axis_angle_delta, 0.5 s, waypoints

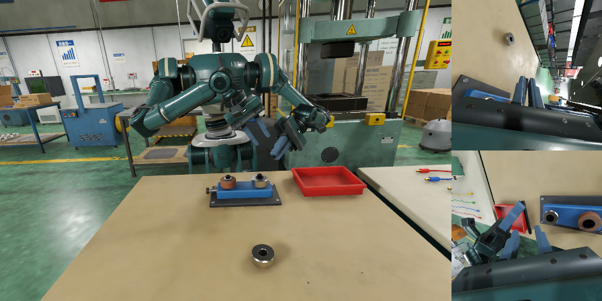R 451 74 229, 0 53 -85, 0 -85 -53, 32. L 494 110 186, 58 -70 -42, -1 -52 85, 8. Base. Camera 1091 -116 434, -93 11 -34, 14 99 -5

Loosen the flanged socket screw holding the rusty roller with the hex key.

right position: 0.0 2.4 -4.5; rotation: -0.24 0.47 -0.85 1.3
left position: 0.0 0.0 0.0; rotation: 0.93 0.15 -0.33 0.1; gripper: 0.0
base: 0.0 0.0 0.0
